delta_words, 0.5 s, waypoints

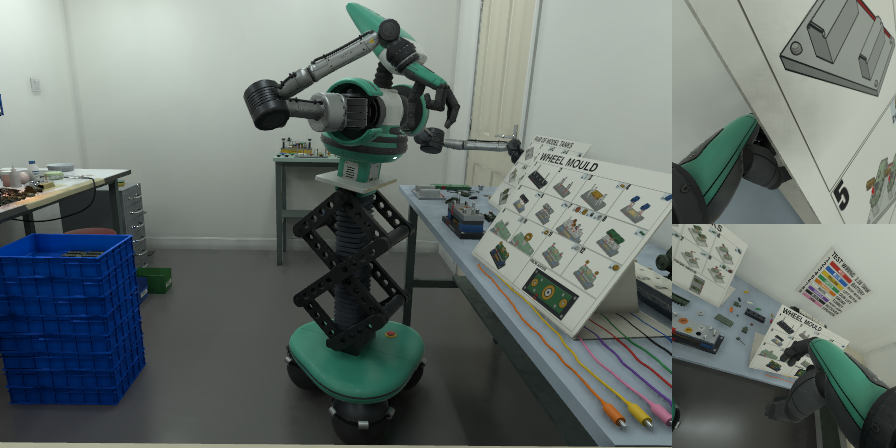R 224 38 1083, 1 100 0, 97 -1 -24, 68, tips 15 5 124, 23 88 125, 6 88 125, -10 40 66, -21 39 59. L 762 320 1659, -22 87 -44, -88 2 48, 13, tips 15 -27 125, 15 -67 125, 6 -43 74, -10 -40 66, -22 -39 60. Base. Camera 1164, 0 26 97, 100 -2 0

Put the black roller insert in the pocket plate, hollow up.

R right 0 close 1t500500500i500500500l500500500 L left 16 down 1 away 4 tipnear 17 ccw 14 tipleft 1 open 1i499499500m500500500r499500500l500500499 B500500500
